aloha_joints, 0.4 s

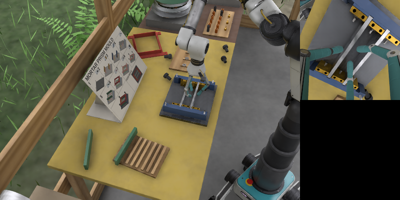R joints 44 114 -78 131 -99 55 -102, 198 -442 72, 1 -2 -100, 56 -83 2, 36, tips 0 -25 199, 21 12 199, -20 12 199. Torso joints 449. Base. Camera 992 222 1166, -41 -53 -74, -76 65 -4
[0.769, 1.987, -1.363, 2.281, -1.732, 0.959, -1.782, 0.20, 0.000, -0.025, 0.199, 0.021, 0.012, 0.199, -0.020, 0.012, 0.199, 0.449, 0.000, 0.000, 0.000]

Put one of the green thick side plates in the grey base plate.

[0.798, 1.759, -1.110, 2.082, -1.624, 1.231, -1.758, 0.27, 0.000, -0.030, 0.199, 0.026, 0.015, 0.199, -0.025, 0.015, 0.199, 0.448, 0.000, 0.000, 0.000]
